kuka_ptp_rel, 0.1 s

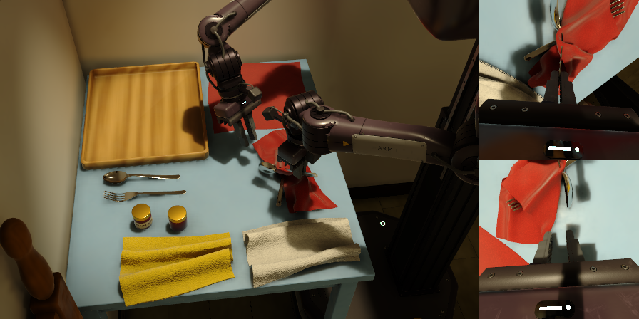R joints 35 20 -54 51 -72 -23 -31, 413 -109 58, -24 30 -92, 76 65 1, 21. L joints -4 8 -32 89 -45 -78 26, 312 29 79, -5 -5 -100, -77 -63 7, 3. Torso joints 944. Base. Camera 548 810 1039, -8 -65 -75, -99 12 0

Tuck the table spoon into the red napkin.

R: PTP_REL {A1 0.43, A2 -0.02, A3 -0.44, A4 0.64, A5 -0.08, A6 -0.70, A7 -0.06}
R: GRIP(29.0)
L: PTP_REL {A1 -0.03, A2 -1.84, A3 2.81, A4 -1.67, A5 -0.71, A6 0.49, A7 -0.37}
L: GRIP(5.6)
